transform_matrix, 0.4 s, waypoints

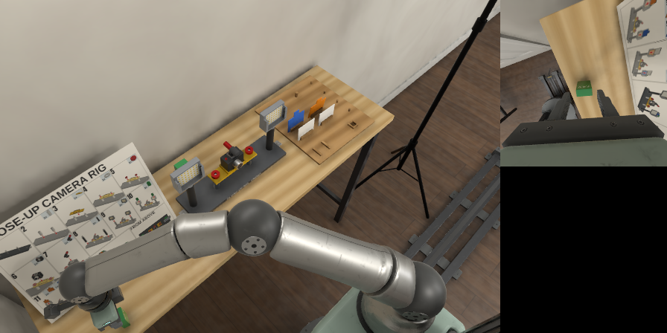R 491 497 92, 0 0 -100, 97 -23 0, 51. Base. Camera 88 425 1060, 42 -39 -82, -67 -74 1
matrix: 0.230 0.973 -0.002 0.491 0.973 -0.230 -0.003 0.497 -0.003 -0.001 -1.000 0.092; gripper: 0.051
base: 0.000 0.000 0.000

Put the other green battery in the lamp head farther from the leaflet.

matrix: 0.221 0.975 -0.002 0.493 0.975 -0.221 -0.003 0.495 -0.003 -0.001 -1.000 0.046
